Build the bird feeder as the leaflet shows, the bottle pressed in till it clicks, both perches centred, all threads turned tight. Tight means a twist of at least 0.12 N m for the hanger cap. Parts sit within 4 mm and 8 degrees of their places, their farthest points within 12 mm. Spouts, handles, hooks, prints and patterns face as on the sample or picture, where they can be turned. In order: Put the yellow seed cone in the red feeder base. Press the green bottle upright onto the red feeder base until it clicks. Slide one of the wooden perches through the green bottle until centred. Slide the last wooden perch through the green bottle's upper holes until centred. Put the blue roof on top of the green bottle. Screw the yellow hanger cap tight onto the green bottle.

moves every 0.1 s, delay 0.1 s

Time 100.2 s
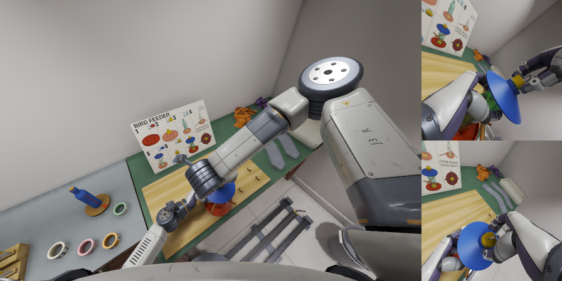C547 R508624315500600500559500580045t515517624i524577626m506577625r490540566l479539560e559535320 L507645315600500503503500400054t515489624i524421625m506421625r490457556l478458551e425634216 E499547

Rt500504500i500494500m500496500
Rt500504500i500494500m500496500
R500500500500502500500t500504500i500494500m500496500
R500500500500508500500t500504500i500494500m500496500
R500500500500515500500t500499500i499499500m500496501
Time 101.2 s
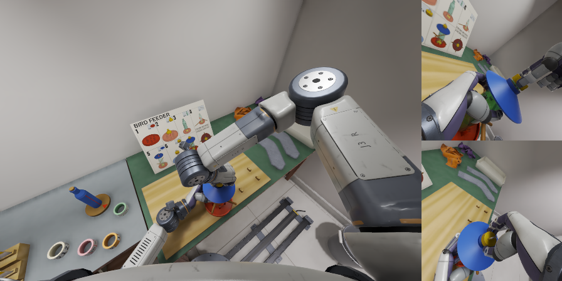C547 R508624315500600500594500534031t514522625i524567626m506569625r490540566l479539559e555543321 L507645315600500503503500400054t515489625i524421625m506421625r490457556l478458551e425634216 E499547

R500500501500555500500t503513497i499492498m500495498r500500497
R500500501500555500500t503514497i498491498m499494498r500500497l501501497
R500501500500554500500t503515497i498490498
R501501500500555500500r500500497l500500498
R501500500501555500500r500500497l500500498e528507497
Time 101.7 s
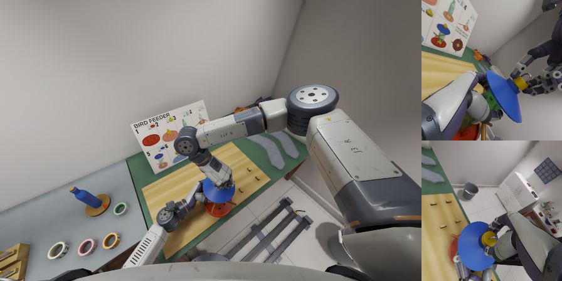C547 R508625315501600500582499442030t514523624i524567626m506568625r491540561l480540555e561551321 L507645315600500503503500400054t516489625i524420625m506421625r490457556l478458551e426634216 E499547

R501500500501556500500l500500498
R500500500501555501500r499501497l500501498 Lt500485498
R500500500500555501500
R501500500500555501500
R501501500501556500500r500501499l500501499
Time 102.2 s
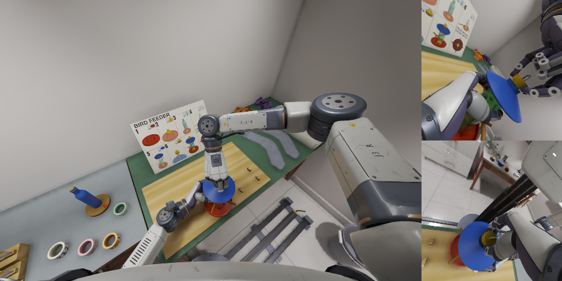C547 R508624315501600500497500400030t514523624i524567626m506568625r490541557l479540552e581554318 L507645315600500503503500400054t515489624i524420625m506421625r490457556l478458551e425634216 E499547

R500501500501555500500e546494483
R500500500501554501500
R500500500501551501500r500502499
R501500500501546501500
R500500499501539501500
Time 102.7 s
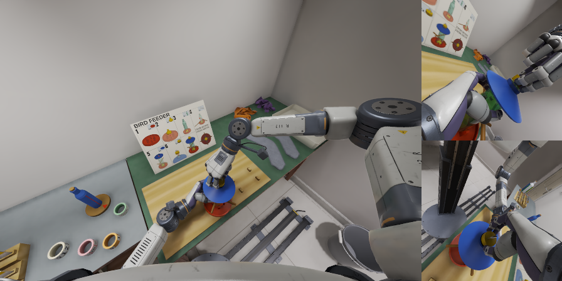C547 R508625315501600499417500444029t514523624i524568626m506568625r490543556l478541551e600550309 L507645315600500503503500400054t515489624i524420625m506420625r490457556l478458551e425634216 E499547

R500500499501530500500
R500500499501521500500t502513497i499491497m500496499
R500500500500512500500t501510498i499492498m501497499
hold
Rm500497499
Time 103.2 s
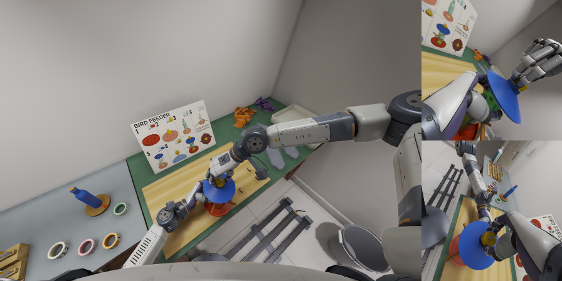C547 R508625315500600500402500482030t514523624i525567626m507568625r490543556l478541551e604544306 L507645315600500503503500400054t515489624i524420625m506420625r490457556l478458551e426634216 E499547

hold
hold
Rt501505499i499496499m500498499
R500500500501498500500t501500500i500499500m501500500
R500500500501492500500t500498500i500502500m500502500
R500500500500485500500t500496500i500504500m500504500
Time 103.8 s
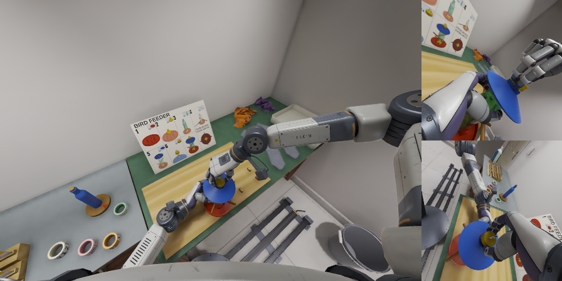C547 R508625315500600500403500477033t515521625i525569626m507569625r490543556l478541551e604545306 L507645315600500503503500400054t515489624i524420625m506420625r490457556l478458551e426634216 E499547

R500500500500475500500t500491500i500513499m500510500r500499502l500499501
R500500500500466500500t500494500i499512499r500496503l501497503
R499500500500457500500i499506499r500499505l500498505
R499500500499452499500r500499504
R499500500500447499500t501500500i500498500r500501505l500500502
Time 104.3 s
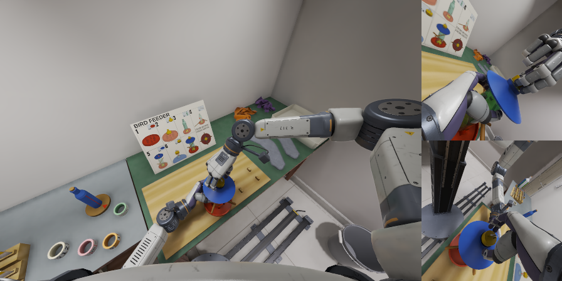C547 R508625315500600500435500424050t514514624i524580625m507579625r490541561l478539555e594553312 L507645315600500503503500400054t514489624i524421625m506420625r490457556l478458551e425634216 E499547

R499500500500445500500l501500502
R500500500500444500500r500500503
R500500500500445499500t500501500l500500502e453496514 Lt503485499
R500500500500444499500r500499502l500500502
R500500500500444499500
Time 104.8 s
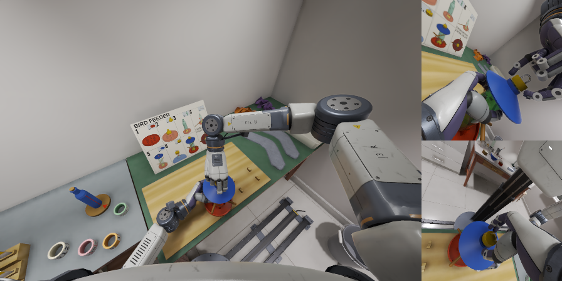C547 R508625315500600500526500404049t515515624i524579625m507579625r490541565l478539558e572553320 L507645315600500503503500400054t515489624i524421625m506421625r490457556l478458551e426634216 E499547

R500501500500444499500
R501500500501444500500l500500501
R500500500501444500500
R500500500500445500500e478484500
R500500499500445499500 Le499501500
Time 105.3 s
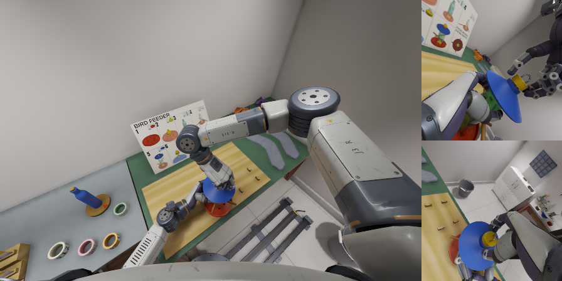C547 R508625315500600500595500469049t515515624i524579625m507579625r490540566l478539560e557548322 L507645315600500503503500400054t516489624i524421625m506421625r490457556l478458551e425634216 E499547

R500500500500445499500
R500499500500446500500
R501501500500448500500
R501500500500453500500
R500500500500460500500 Lt501485499
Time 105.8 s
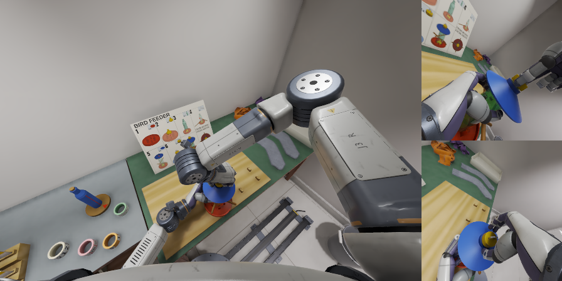C547 R508625315500600500582500558049t515515624i524579625m507579625r490540566l478539560e556540321 L507645315600500503503500400054t516489624i524421625m506421625r490457556l478458551e426634216 E499547

R500500499500471500500
R500500499500479500500
R500500500500488500500
hold
hold
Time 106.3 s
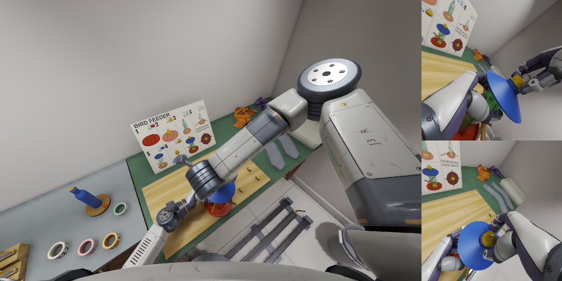C547 R508625315500600500558500581049t515515624i524579625m507579625r490540566l478539560e559536320 L507645315600500503503500400054t515489625i524421625m506421625r490457556l478458551e425634216 E499547

hold
Rt500505500i500495500m500495500
R500500500500501500500
Rt500505500i500495500
R500500500500501500500t500504500i500496500m500496500
R500500500500501500500t500504500i500496500m500496500
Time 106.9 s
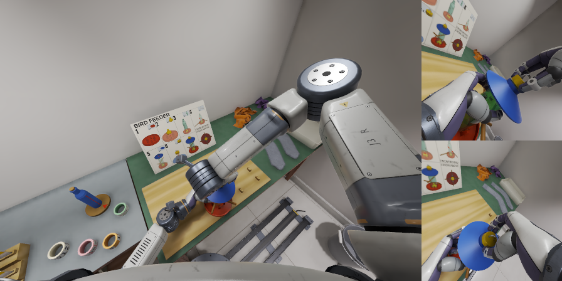C547 R508625315500600500559500581037t515521625i524573625m507573625r490540566l478539560e559536320 L507645315600500503503500400054t515489625i524421625m506421625r490457556l478458551e426634216 E499547

R500500500500502500500t500504500i500496500m500496500
R500500500500508500500t500505500i500496500m500496500
R500500500500516500500t500499500i500496500m500496500
R499500500500526500500t500501500i500501500m499500500
R499500500500535500500t501510498i499498499m499497499r500500499l501500499
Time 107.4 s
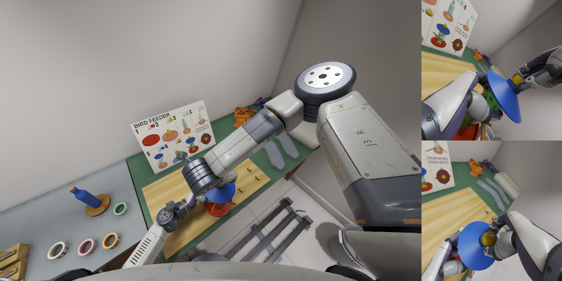C547 R508625315500600500575500566033t514521625i524568625m507569625r490540566l478539560e557539321 L507645315600500503503500400054t515489625i524421625m506421625r490457556l478458551e425634216 E499547

R500500500500544500500t502520496i499494499m499494498r500500497l501500497
R500500500500551500500t503524493i499490497m500490496
R500500500500555500500t503521494i499489497r500500497l501500497
R500500500500556500500t503521494i498488497m500488496r500500497l501501497
R501500500500555500500r500500497
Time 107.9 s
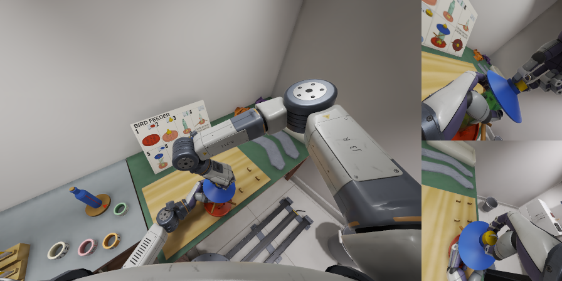C547 R508625315500600500596500474028t515525624i524569625m506569625r491540561l480539555e556548321 L507645315600500503503500400054t515489625i524421625m507421625r490457556l478458551e426634216 E499547

R501500500500554500500r500500497l500500498e516511500
R500500500500550500500m500489497r500500497l500500498
R500500500500545500500
R500500500500541500500
R500500500501538500500t502522494r499501498l500501499
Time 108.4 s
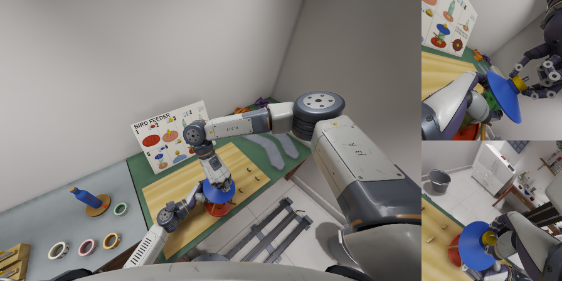C547 R508626315501600500552499414028t515525624i524568625m506569625r491540558l479540553e566554321 L507646315600500503503500400054t515489625i524421625m507421625r490457556l478458551e426634216 E499547

R500500500501535500500
R501500500500533501500
R501500500500530501500r500502499l500501499
R500500500500528500500
R500500500500527500500
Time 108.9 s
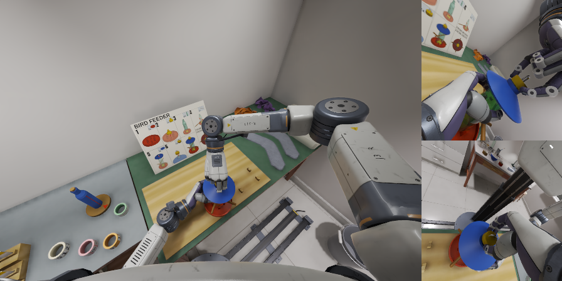C547 R508626315501600500497500400028t515525625i524568625m506569625r490542556l478541551e578556318 L507646315600500503503500400054t515489625i524421625m507421625r490457556l478458551e426634216 E499547

R500500500501527500500e523497493
R500500499501525500500
R500500500500524500500
R500499500500523501500
R500500500500522501500
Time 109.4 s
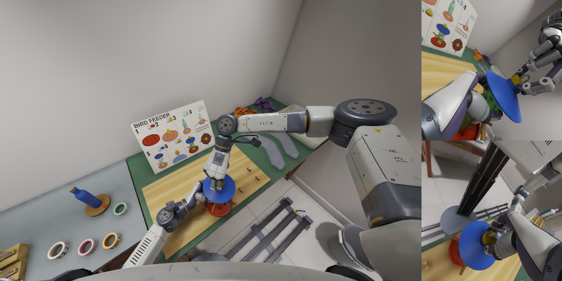C547 R508625315501600500454500411028t515525625i524568625m506569625r490542556l478541551e589555315 L507645315600500503503500400054t515489625i524421625m507421625r490457556l478458551e426634216 E499547

R501500500501521500500
R500500500500520500500
R500500500500519500500
R500500500500519500500 Lt500485499m500507499
R500500500500519500500
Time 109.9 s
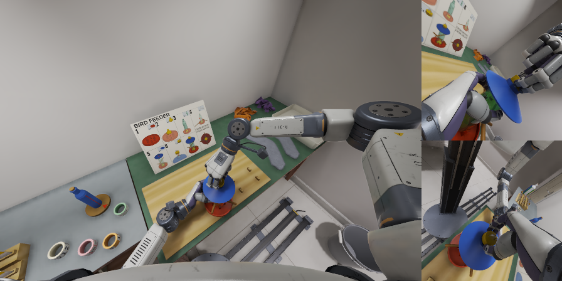C547 R508625315501600500426500433028t515525625i524568625m506569625r490542556l478541551e597553311 L507645315600500503503500400054t515489625i524420625m507420625r490457556l478458551e426634216 E499547

R500500500500518500500
R500500500501518500500t501522494m500489496r500501499
R500500500501518500500
R500500500500518500500
R500500500500518500500
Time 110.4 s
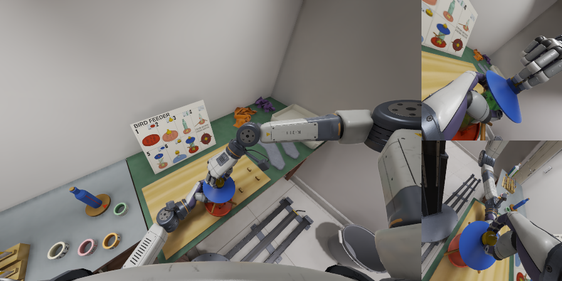C547 R508625315501600500408501461028t514525625i524568625m507569625r490543556l478541551e603550307 L507645315600500503503500400054t515489625i524420625m507420625r490457556l478458551e425634216 E499547

R500500500500517500500e505486496
R500499499500515501500
R500499500500510501500
R500500500500504500500
hold
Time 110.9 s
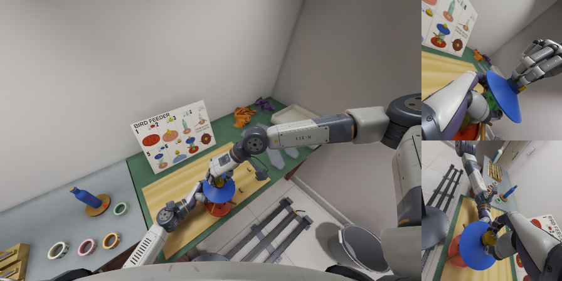C547 R508625315500600500402500481029t514525625i524568625m507569625r490543556l478541551e604545306 L507645315600500503503500400054t515489625i524420625m507420625r490457556l478458551e426634216 E499547

R500500500
hold
Rt502518496i499491498m500491497
Rt501507499i500497499m500497499
R500500500500499500500t500499500i500501500m500501500
R500500500500493500500t500497500i500503500m500503500
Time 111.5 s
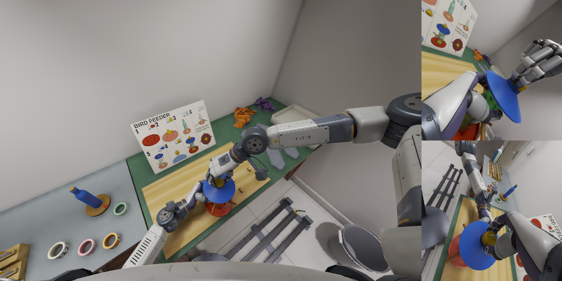C547 R508625315500600500402500480031t514524625i524569625m507570626r490543556l478541551e604545306 L507645315600500503503500400054t515489625i524420625m507420625r490457556l478458551e426634216 E499547

R500500500500486500500t500496500i499505500m500505500
R500500500500477500500t500490500i499511500m500510500r500499502l501498502
R500500500500469500500t500492500i500508500m500507500r500498506l500498505 Lt503485498
R500500500500461500500t501496500i500504500r500499505l500498505
R500500501500454500500r500499503
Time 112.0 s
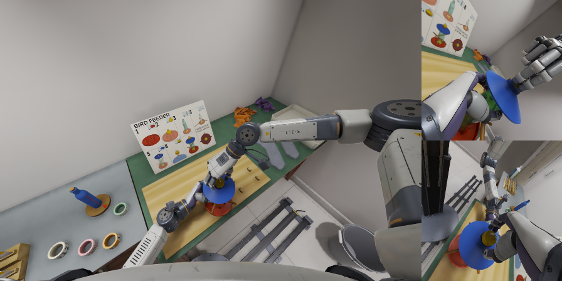C547 R508625315500600500420500440050t514514625i524579625m507579626r490541561l478539555e599552310 L507645315600500503503500400054t515489624i524420625m507420625r490457556l478458551e426634216 E499547

R499500500500449500500r500498504
R499500500500446500500l501500502
R499500500500446499500
R500500500500446499500r500500502
R500500500500447499500r500501501l500500502
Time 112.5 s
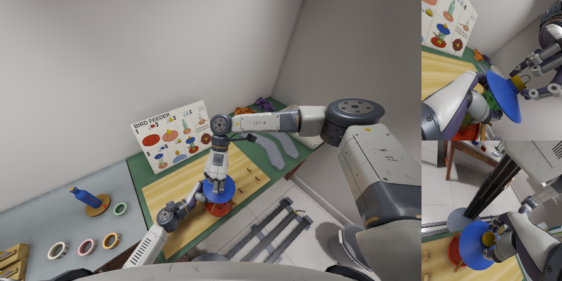C547 R508625315500600500500500400049t515515625i524579625m507579626r490539565l479539558e578555318 L507645315600500503503500400054t515489624i524420625m507420625r490457556l478458551e426634216 E499547

R500501500500449499500r500501501e459492509
R500500500500455500500
R500500500500461500500
R501500500500470500500
R501500500501478499500
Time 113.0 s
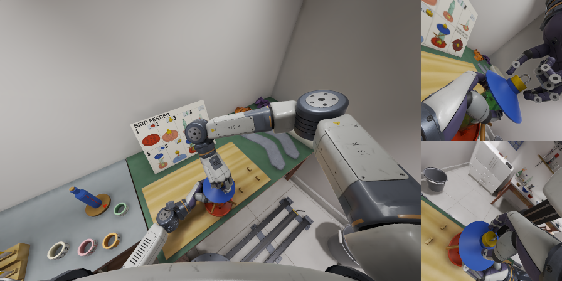C547 R508625315500600499571500429049t515515625i524579625m507579626r490540566l479539559e563552321 L507645315600500503503500400054t515489624i524420625m507420625r490457556l478458551e426634216 E499547

R500500500501488500500
hold
hold
hold
Rt500506500i500495500m500494500
hold
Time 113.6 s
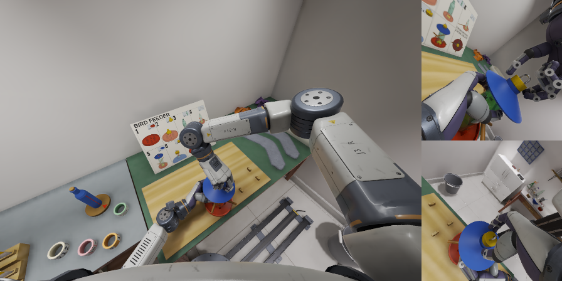C547 R508625315500600500575500434047t515516625i524578625m507578626r490540566l479539559e561551321 L507645315600500503503500400054t515489624i524420625m507420625r490457556l478458551e425634216 E499547

Ri500495500m500494500
R500500500500501500500t500506500i500495500m500494500
Ri500495500m500494500
R500500500500501500500t500506500i500495500m500494500
Rt500501499i500495500m500499499
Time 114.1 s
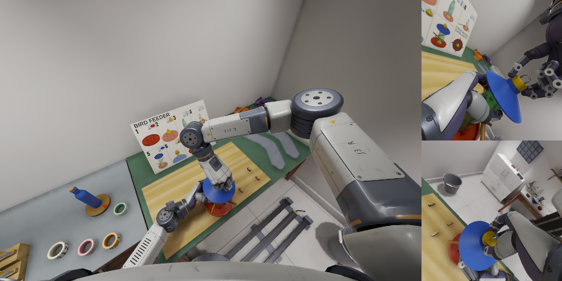C547 R508625315500600500575500434032t515523625i524570626m507569626r490540566l479539559e562552321 L507645315600500503503500400054t515489624i524420625m507420625r490457556l478458551e425634216 E499547

R500500500500502500500i500495500
R501500500500507500500t500511497i500497499m499494498
R501500500500512500500t501520495i499495498m499491497r500500497l500500498
R501500501500516500500t502520496i499494498m499491498l501500497
R500500501500517500500t502518496r500500497
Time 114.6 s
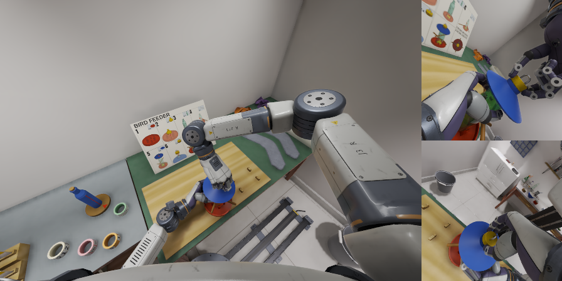C547 R508625315500600500564500423029t515525624i524568625m506569625r491540564l479539558e564552321 L507645315600500503503500400054t515489624i524420625m507420625r490457556l478458551e425634216 E499547

R500500500500517500500i499493498m500490497r500500497l501501497
R501500500500517500500
R501500500500518500500r500500497l500500498
R501500500500518500500r499500497l500500498
R500500499500517500500
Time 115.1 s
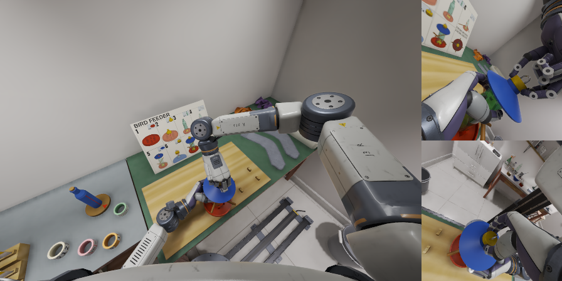C547 R508625315500600500537500407029t515525624i524568625m506569626r490540559l479539554e570554320 L507645315600500503503500400054t516489624i524420625m507420625r490457556l478458551e425634216 E499547

R500500499500517500500r500501498l500501498
R500500499500517500500
R501500500500518500500
R501500500500517500500r499501499l500501499
R500500500500517500500
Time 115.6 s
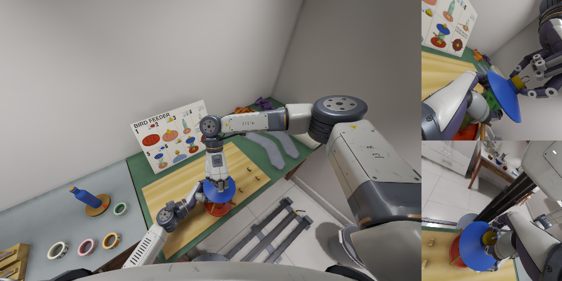C547 R509625315501600500507500400029t515525624i524568625m506569626r490541557l479541552e577555319 L507645315600500503503500400054t515489624i524420625m507420625r490457556l478458551e425634216 E499547

R500500499500517500500
R500500499500518500500r500501499
R500500499500517501500
R500500500500517500500
R500500500500517500500
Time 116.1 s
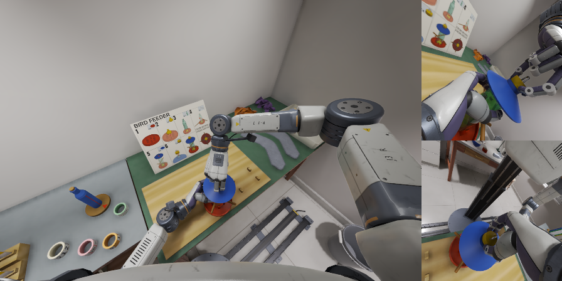C547 R508625315500600500477500403029t515525624i524568625m506569626r490542556l478541551e584555317 L507645315600500503503500400054t515489624i524420625m507420625r490457556l478458551e425634216 E499547

R500500499500517500500
R500500499500517500500
R500500499500517500500
R500500500500518500500
R500500500500518500500e513495494
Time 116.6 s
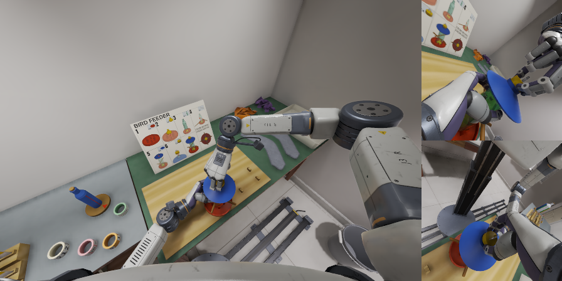C547 R508625314501600500449500414029t514525624i524568625m506569626r490542556l478541551e591555314 L507645315600500503503500400054t515489624i524420625m507420625r490457556l478458551e425634216 E499547

R500500500500518500500t503518496i499492498r500501499
R500500499500516501500t504520495i498491498m500488496
R500500499500513501500t504522494i498490498m500487496
R500500500501509500500t505524493i498490497m500487495
R500500500500506500500
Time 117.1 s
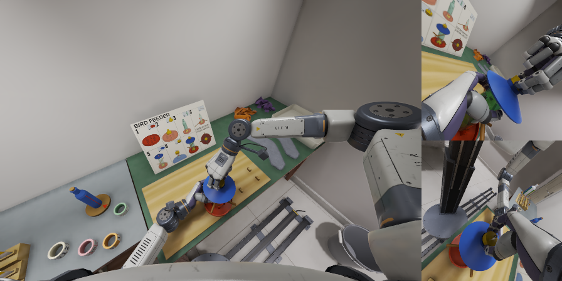C547 R508626314500600500429500430029t513525624i523568625m507569626r490543556l478541551e597553311 L507645315600500502502500400054t515489624i524420625m507420625r490457556l478458551e425634216 E499547

R500500500500505500500
R500500500500506500500
R500500500500506500500
R500500500500506500500
R500500500500506500500t507524493m499486495
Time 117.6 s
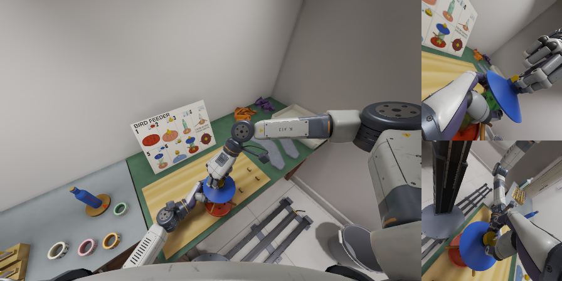C547 R508626314500600500422500437029t513525624i523567625m507569626r490543556l478541551e599553310 L507645315600500502502500400054t515489624i524420625m507420625r490457556l478458551e425634216 E499547

R500500500500506500500
R500500500500507500500
R500500500500507500500 Lm499508498
R500500500500506500500
R500500500500499500500t508524493 L500500500500500500500
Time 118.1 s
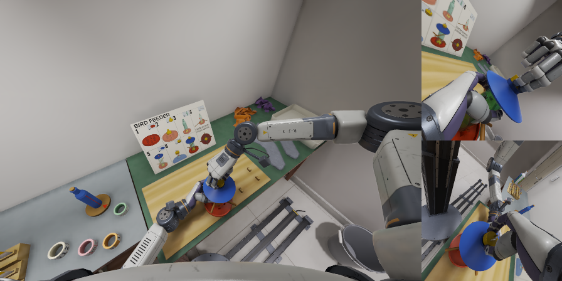C547 R508626314500600500416500445029t513525624i523567625m507569626r490543556l478541551e600552309 L507645315600500502502500400054t516489624i524420625m506420625r490457556l478458551e425634216 E499547

hold
hold
hold
hold
R500500499500501500500t505519495i499493498m499489496
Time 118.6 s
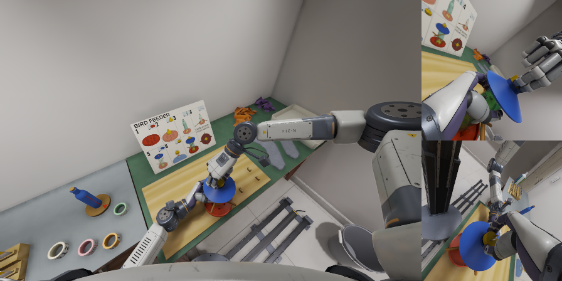C547 R508626314500600500418500443028t515525624i523567625m507569626r490543556l478541551e600552309 L507645315600500502502500400054t516489624i524420625m506420625r490457556l478458551e425634217 E499547

Rt502507499i500497500m500496499
R500499500t500499500i500501500m500501500
Rt500497500i500503500m500503500
R500496500t500496500i500505500m500505500
R500492500t500491499i500511500m500510499r500499502l500499503 Lt500485499m500508498
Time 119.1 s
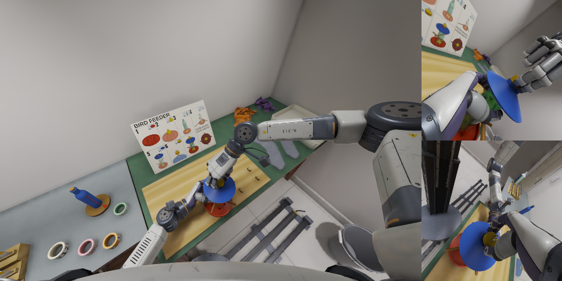C547 R508625314500600500417500444037t515520625i524572625m507574626r490543556l478541551e600552309 L507645315600500502502500400054t516489624i524420625m506420625r490457556l478458551e425634216 E499547

R500484500t500493499i500508500m500507499r500498506 L500501500
R500477500t500496500r500499504l501497504
R500471500r500499503l501499505 L500501500
R500470500m500499500r500498504 L500501499
R500476500
